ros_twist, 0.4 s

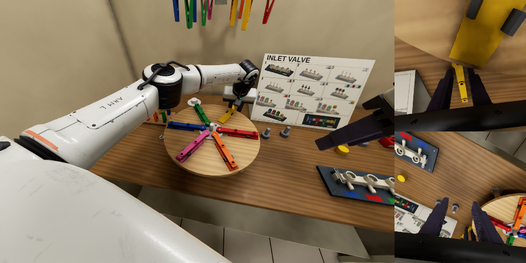R 433 -138 234, 36 10 -93, -55 83 -12, 50. L 709 130 19, 33 10 -94, -29 96 0, 30. Base. Head 28 46. Camera 141 38 444, 61 33 -72, 47 -88 0

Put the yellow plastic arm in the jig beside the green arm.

right_twist: {linear: {x: 0.000, y: 0.000, z: 0.000}, angular: {x: 0.00, y: 0.00, z: 0.00}}
right_gripper: {position: 0.050}
left_twist: {linear: {x: 0.000, y: 0.000, z: 0.000}, angular: {x: 0.00, y: 0.00, z: 0.00}}
left_gripper: {position: 0.000}
cmd_vel: {linear: {x: 0.000, y: 0.000}, angular: {z: 0.000}}
head: {pan: 0.00, tilt: 0.00}
